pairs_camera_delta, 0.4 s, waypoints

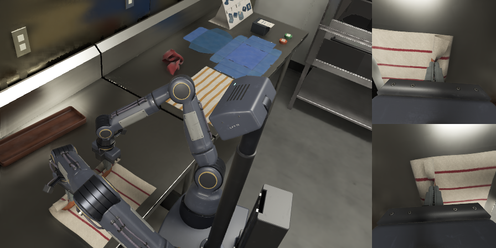R -320 173 1391, -11 73 67, 83 45 -35, 2. L -425 270 1266, -12 74 67, -82 -45 35, 2. Base. Camera 1160, 12 -73 -67

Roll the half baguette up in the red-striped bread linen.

R: position x=+4 y=+3 z=+0 rotation rx=-0.4 ry=-0.7 rz=+0.0 grip=+11 | L: position x=+3 y=+4 z=+0 rotation rx=+0.4 ry=-0.2 rz=-0.4 grip=+16 | base forward=+0 left=+0 turn_left=+0.0
